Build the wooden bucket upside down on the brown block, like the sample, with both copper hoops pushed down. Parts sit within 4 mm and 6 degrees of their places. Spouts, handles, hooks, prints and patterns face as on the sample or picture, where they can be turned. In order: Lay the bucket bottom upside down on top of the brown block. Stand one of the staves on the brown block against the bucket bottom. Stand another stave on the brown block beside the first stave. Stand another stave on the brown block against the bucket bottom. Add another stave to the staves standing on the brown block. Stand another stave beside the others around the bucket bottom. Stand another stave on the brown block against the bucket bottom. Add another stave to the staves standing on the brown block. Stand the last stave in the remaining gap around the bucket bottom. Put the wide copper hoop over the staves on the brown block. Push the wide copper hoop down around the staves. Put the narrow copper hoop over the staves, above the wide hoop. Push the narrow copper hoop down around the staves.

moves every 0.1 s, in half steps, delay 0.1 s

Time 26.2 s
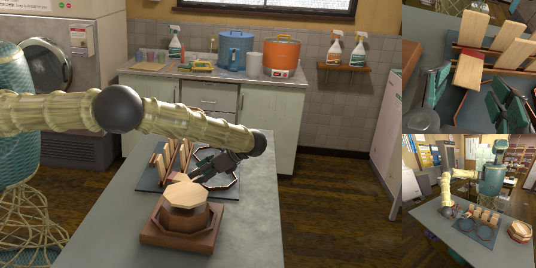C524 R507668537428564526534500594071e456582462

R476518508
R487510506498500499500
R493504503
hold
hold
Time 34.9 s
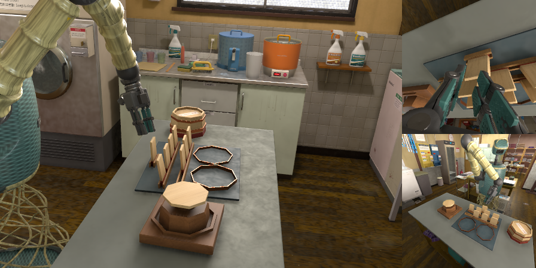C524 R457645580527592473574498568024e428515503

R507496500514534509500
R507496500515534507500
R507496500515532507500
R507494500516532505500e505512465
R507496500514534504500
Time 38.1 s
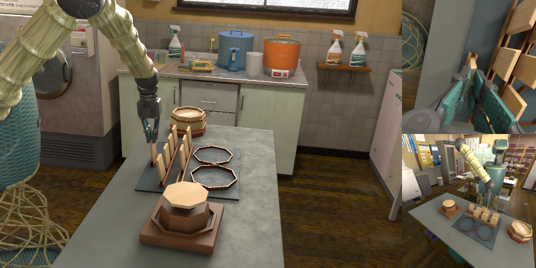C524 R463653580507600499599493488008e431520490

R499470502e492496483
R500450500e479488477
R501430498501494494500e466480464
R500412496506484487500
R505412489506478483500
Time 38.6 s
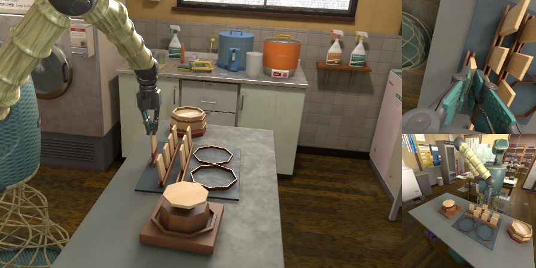C524 R463642579509600500599491490008e426518484

R509422482506474483500
R517444473504470482500e465504431
R524466458500470481500e475514427
R529486447498470480500
R530498445497470479500
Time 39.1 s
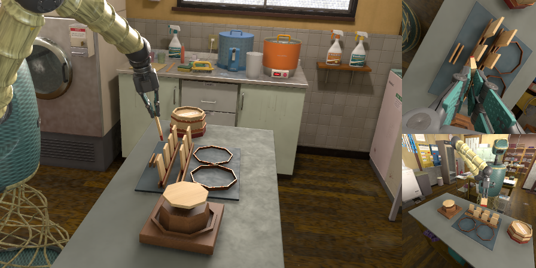C524 R467624571526596510595473518008e414517462

R530504441493470481500
R532506438491470485500e487534435
R534508434489468488500e489540434
R535506432486468491500e491540440
R534504434484468495500e490538444
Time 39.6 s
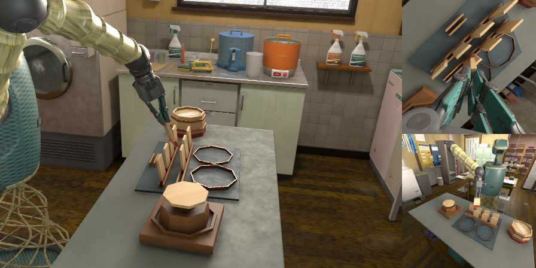C524 R477625553536592513580462547008e410527444

R533504436484468495500e489538450
R533506436483468497500e488540452
R534506434484468499500e490540456
R533508436483470504500e494538461
R531506439486470508500e498536466
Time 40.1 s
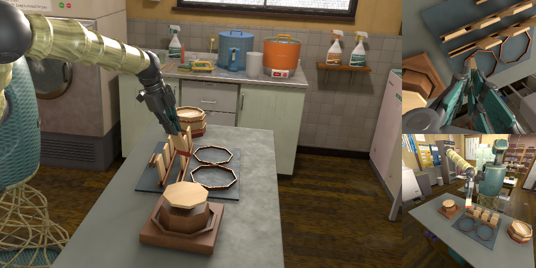C524 R486627535534593511560470574008e407538430

R530506441485470512500e501534472
R530506441488470516500e506532480
R529506443489470517500e507532481
R529504443491470518500e510530485
R530510436493472519500e511532486
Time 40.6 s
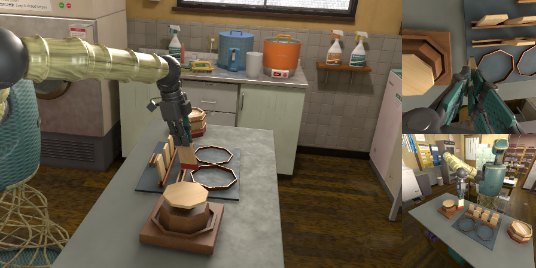C524 R494629520520598508541484590008e408546424

R535516430496474521500
R529530438498478518500
R518546457499486509500
R506544475498494503500
R497528486
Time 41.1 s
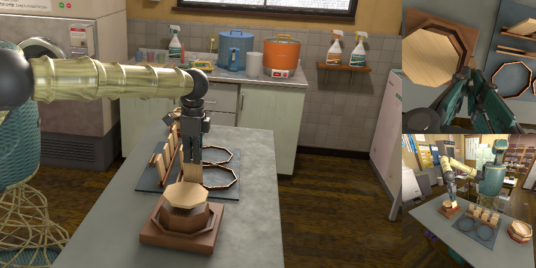C524 R501638503502600508522492597008e412556421

R497512493
R498504499
hold
hold
hold
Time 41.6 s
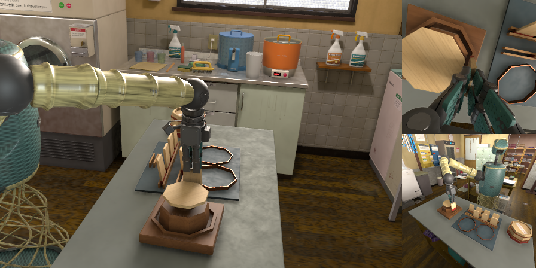C524 R501640501502600508522492597008e411557420

R496504500
R492512497
R495512497
R498508496
R498510496
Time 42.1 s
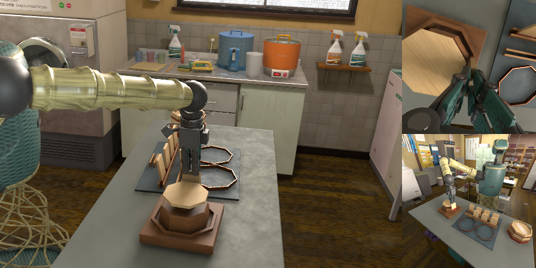C524 R500643500502600508522492597008e411558419

R497516498
R499518497502500501500e501516491
R499516497503500499500
R498512499503500499500
R498508499
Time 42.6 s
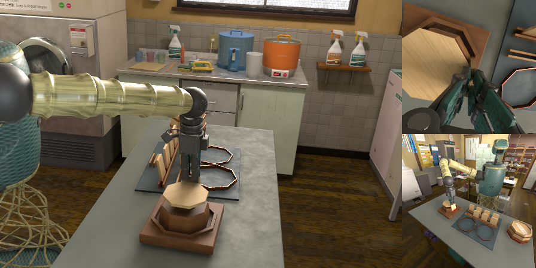C524 R500647499502600509521491597008e411561417

R499502502500500500500
R499502502
hold
hold
R500502500500500500510
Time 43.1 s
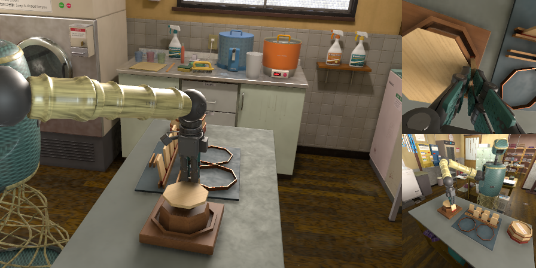C524 R500647499502600510521490597008e411561417

R500502500500500500509
hold
R499498502
R499494502
R499486502
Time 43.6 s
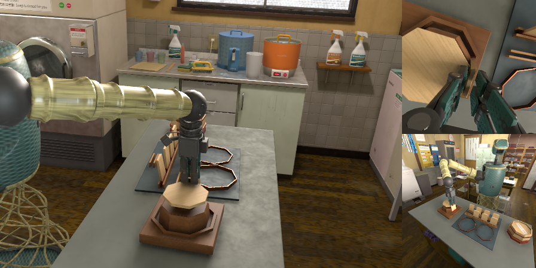C524 R500647499502599510521490597017e411561417

R498474503500504500507
R496460507499512497500
R494460510499522497500
R489470514499530497500
R489484517498536499500e495480508
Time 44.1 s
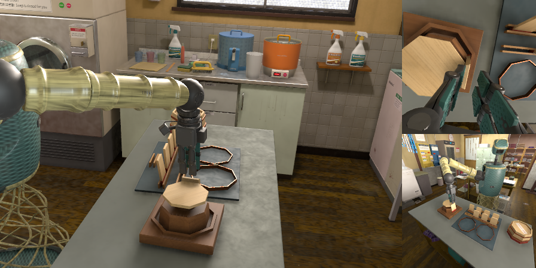C524 R499639501505599509536490593024e408557418

R489492517499538497500e496482510
R491496518499536497500e496480510
R490494515499536497500e498478511
R491498514499536497500e500480512
R493500515501536498500
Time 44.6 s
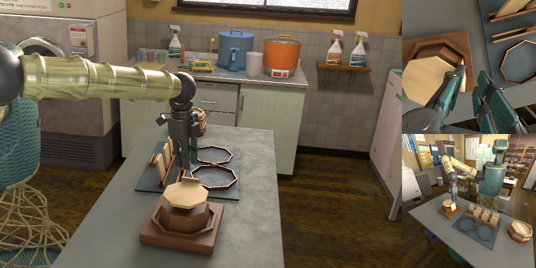C524 R496638505510599506563489577024e407552420

R491500514501536498500
R491498514501538498500
R491498514501538498500
R494498513501536498500
R494498513504536498500e500484512
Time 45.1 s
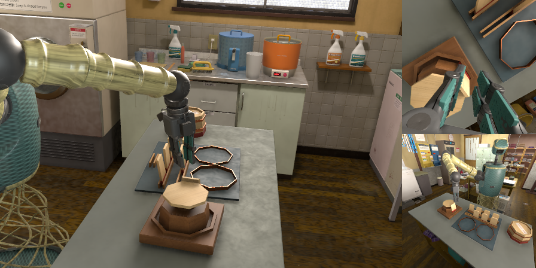C524 R494638509513599502588487546024e407544425

R493500512504536498500e499488509
R493500512503536499500
R491498514503536499500
R492498516504536498500
R491500514506536499500
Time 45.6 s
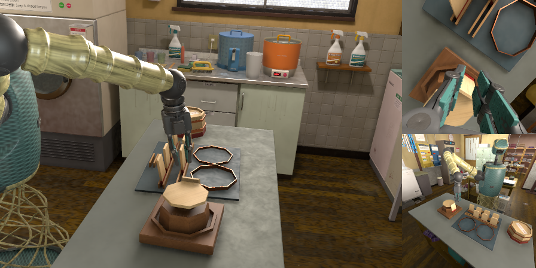C524 R492638512516599500598485513024e407538430

R493500512506536499500e499484513
R493500512506536499500e500484514
R491498514506536499500e499482516
R493498515506536499500e500480519
R493500515506536499500e500480519
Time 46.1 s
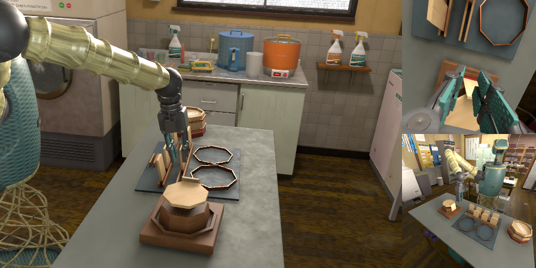C524 R490638516517599500596484477024e407533434

R491500514507536500500e498482518
R493500512507536500500e498482518
R493498512506536501500e498482518
R491498514506536501500e498482518
R491500514507536500500e498482518
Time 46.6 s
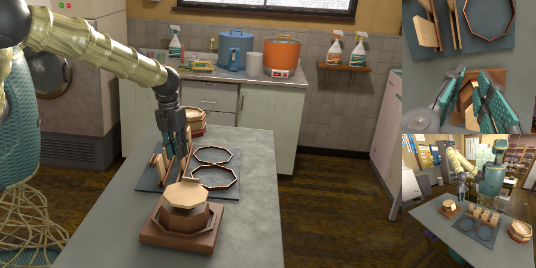C524 R488638519516599500582486444024e406528439

R491500514507536500500e498482518
R493500512509536501500
R494498513509536501500
R493498515508534503500
R491498514508534503500
